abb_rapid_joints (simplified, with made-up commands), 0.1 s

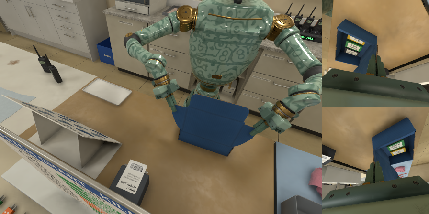R joints 58 61 -54 110 98 -67 1, 522 -223 181, 40 50 -77, -84 54 -8, 2. L joints 75 28 -62 80 108 -94 -10, 590 102 184, 15 -43 -89, 98 16 9, 2. Torso joints 333. Base. Camera 1043 -217 717, -69 -9 -72, -17 98 4
T_ROB_R: MoveAbsJ [57.9,60.7,-54.1,110.2,98.5,-67.3,0.5], v10, fine, tool0;
T_ROB_R: g_MoveTo 2.1;
T_ROB_L: MoveAbsJ [75.1,28.3,-61.6,79.5,107.6,-94.1,-9.9], v10, fine, tool0;
T_ROB_L: g_MoveTo 2.1;
Set_torso [333.3];
Set_base [0.0,0.0,0.0];

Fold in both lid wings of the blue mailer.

T_ROB_R: MoveAbsJ [56.1,61.7,-55.9,120.1,80.4,-67.0,28.5], v400, fine, tool0;
T_ROB_R: g_MoveTo 0.4;
T_ROB_L: MoveAbsJ [73.9,31.9,-64.2,90.6,98.5,-89.2,11.3], v500, fine, tool0;
T_ROB_L: g_MoveTo 0.0;
Set_base [-0.1,0.1,0.0];
